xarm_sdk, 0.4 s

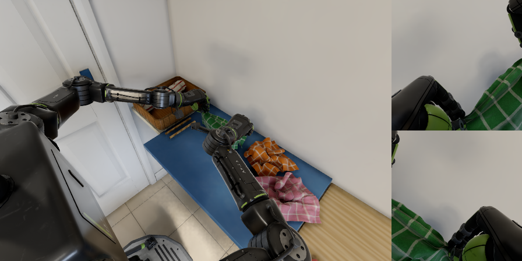R 615 29 121, 49 9 -87, 86 15 50, 0, tips 13 39 124, 20 52 126, 4 51 126, -13 47 122, -27 49 109. L 614 214 119, 47 -11 -87, -85 21 -49, 0, tips 14 -36 124, 19 -51 125, 4 -51 126, -13 -47 122, -28 -49 109. Base. Camera 162 -265 669, 44 54 -72, 75 -66 -4
right.set_servo_cartesian([615.0, 29.1, 121.4, 150.3, -0.2, 100.1])
right.set_gripper_position(0)
right.move_thumb(13.2, 39.3, 124.4)
right.move_index(19.8, 51.9, 126.0)
right.move_middle(3.6, 51.5, 125.8)
right.move_ring(-12.7, 46.9, 122.0)
right.move_little(-27.3, 49.1, 109.5)
left.set_servo_cartesian([614.4, 214.0, 119.3, -150.9, 0.2, -104.0])
left.set_gripper_position(2)
left.move_thumb(13.7, -35.8, 124.2)
left.move_index(18.8, -50.9, 125.5)
left.move_middle(3.8, -51.1, 125.7)
left.move_ring(-12.7, -47.1, 121.8)
left.move_little(-27.5, -49.3, 109.5)
base.move(0.0, 0.0, 0.0)

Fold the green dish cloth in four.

right.set_servo_cartesian([618.0, 28.9, 119.8, 145.0, -0.2, 100.5])
right.move_thumb(17.6, 61.6, 115.6)
right.move_index(19.5, 37.0, 119.7)
right.move_middle(4.7, 45.2, 122.7)
right.move_ring(-12.7, 46.8, 122.0)
right.move_little(-27.2, 49.1, 109.5)
left.set_servo_cartesian([618.0, 213.3, 117.6, -145.6, 0.0, -104.0])
left.set_gripper_position(0)
left.move_thumb(17.4, -58.1, 115.7)
left.move_index(19.4, -37.8, 120.1)
left.move_middle(4.3, -44.6, 122.4)
left.move_ring(-12.7, -47.8, 121.6)
left.move_little(-27.6, -49.2, 109.5)
